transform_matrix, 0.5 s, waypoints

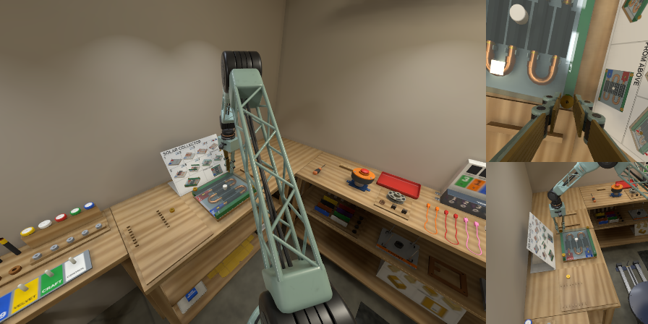R 798 -479 89, 0 0 -100, 100 6 0, 26. Base. Camera 43 147 759, 60 -60 -53, -71 -71 0
matrix: -0.060 0.998 -0.004 0.798 0.998 0.060 -0.001 -0.479 -0.001 -0.004 -1.000 0.089; gripper: 0.026
base: 0.000 0.000 0.000

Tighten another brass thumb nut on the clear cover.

matrix: 0.691 0.723 -0.002 0.799 0.723 -0.691 0.000 -0.480 -0.001 -0.002 -1.000 0.090; gripper: 0.000
